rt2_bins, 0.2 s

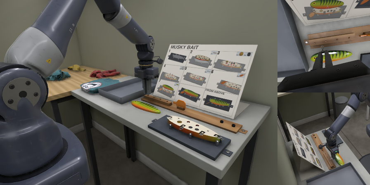R 576 113 63, 1 1 -100, 14 -99 0, 10. Base. Camera 40 -438 332, 62 71 -33, 74 -67 -6

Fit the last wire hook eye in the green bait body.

0 115 94 134 128 128 128 239 128 128 128
